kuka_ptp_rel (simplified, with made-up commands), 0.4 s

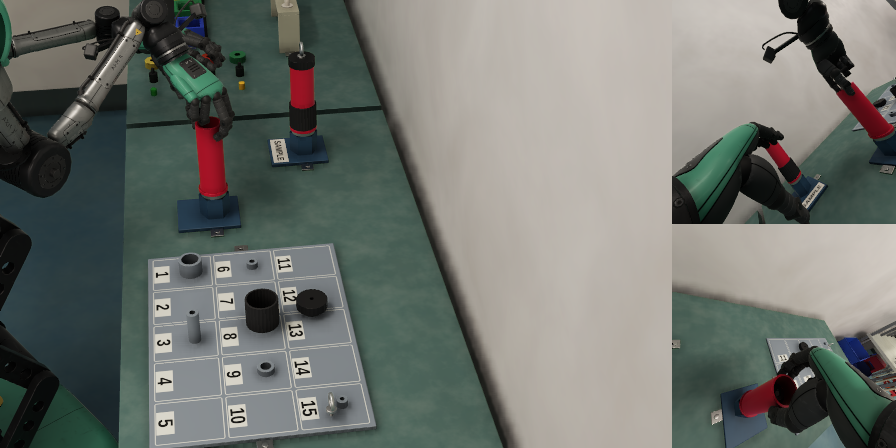R joints 19 -7 -12 105 -45 -115 69, 453 -218 182, 0 0 -100, 21 -98 0, 41, tips 15 18 125, 24 74 126, 6 74 125, -10 43 56, -22 42 51. L joints 30 7 -16 63 95 -57 -86, 570 -14 156, 27 -66 -70, -26 65 -71, 96, tips 15 12 123, 21 -106 124, 4 -106 125, -12 -107 122, -28 -104 102. Torso joints 341. Base. Camera -525 -1660 1184, 54 61 -58, 75 -67 0

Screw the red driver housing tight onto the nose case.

R: PTP_REL {A1 -1.01, A2 2.73, A3 -1.29, A4 2.57, A5 3.64, A6 0.93, A7 -2.71}
R: GRIP(42.7)
R: SET_thumb({thumb_x -2.5, thumb_y -10.1, thumb_z 1.0})
R: SET_index({index_x 0.6, index_y 5.7, index_z 0.3})
R: SET_middle({middle_x -0.1, middle_y 6.5, middle_z 1.4})
L: PTP_REL {A1 -0.05, A2 -0.02, A3 -0.05, A4 0.08, A5 -0.06, A6 0.07, A7 0.03}
